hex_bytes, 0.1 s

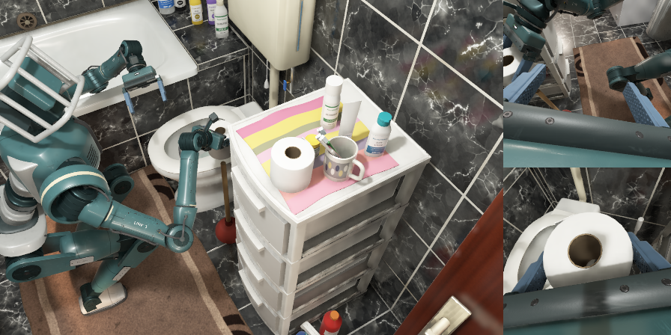R -118 1167 1080, 40 59 71, 87 0 -49, 100. L -366 1061 1122, 31 49 -81, -95 25 -21, 110. Camera 1844, -1 78 62, 100 1 0

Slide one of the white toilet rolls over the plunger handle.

7C88008298008008001907C7810822800800800000
